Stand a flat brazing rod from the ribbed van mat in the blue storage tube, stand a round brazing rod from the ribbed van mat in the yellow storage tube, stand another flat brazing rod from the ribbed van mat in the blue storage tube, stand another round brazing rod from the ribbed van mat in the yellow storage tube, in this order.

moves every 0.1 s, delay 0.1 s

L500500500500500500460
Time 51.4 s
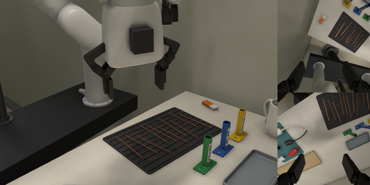C524 R499553372503600507594495534089e391492371 L526542484505599490469492405089e418500490

L501502496499501500460
L502506491497504500460
L504514480493508499460
L506522468488511498460
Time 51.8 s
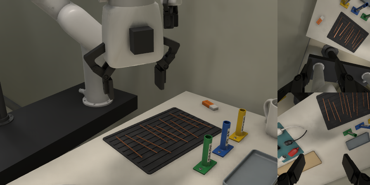C524 R499553372503600507594495534089e391492371 L527546478505598482462486409031e418500492

L506530459485514496479
L506534455484514493500e496499512
L504538454484514489500e493501511
L503541455485513486500e492502514
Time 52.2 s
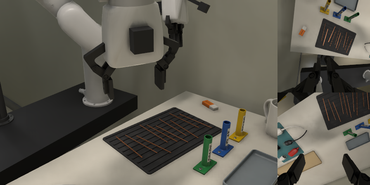C524 R499553372503600507594495534089e391492371 L529558462508593463445474421016e418498497

L501545459486512482500e493501517
L500547462488511480500e499497519
L498546469490509479500e507493518
L497542477493507480500e516489514
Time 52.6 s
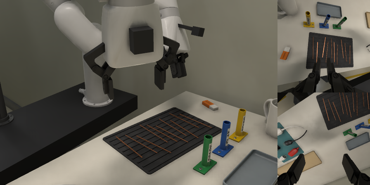C524 R499553372503600507594495534089e391492371 L530577446523581446426478436016e419496504

L496540483495505480500e525486507
L495540488497504482500e530486495
L493541493498503484500e527491481
L495534496499501488500e518496478
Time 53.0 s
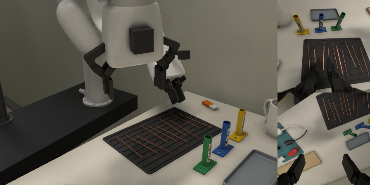C524 R499553372503600507594495534089e391492371 L527595440539569440418497443016e430491502

L497523498500500493500e512499483
L499511499
hold
hold
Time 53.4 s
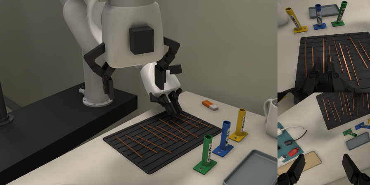C524 R499553372503600507594495534089e391492371 L527600440542568440418500443016e434491497

hold
L500505500
L501510500
L501512500
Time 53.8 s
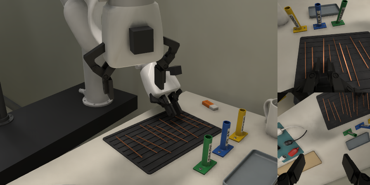C524 R499553372503600507594495534089e391492371 L527602440542568440418500443016e436490496

L500510499
L500508500
L500506500
hold
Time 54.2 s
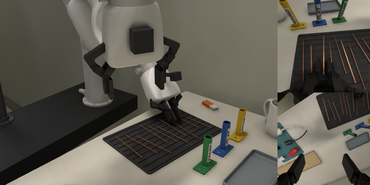C524 R499553372503600507594495534089e391492371 L527605439542568440418500443016e440490494

hold
L500500501
L500500501500500500484
hold
hold
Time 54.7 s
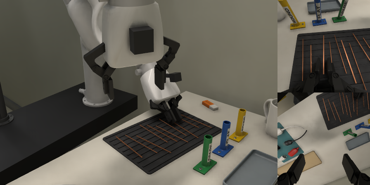C524 R499553372503600507594495534089e391492371 L527605439542568440418500443010e440490494

hold
hold
hold
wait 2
L500496500
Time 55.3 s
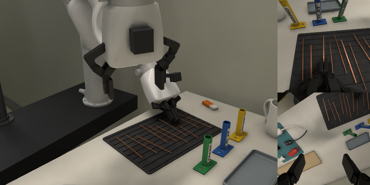C524 R499553372503600507594495534089e391492371 L527605440542568440418500443002e440490494

L501490500499499501500
L503480499497495506500
L506472498493490512500
L510467496487482520500e503494530
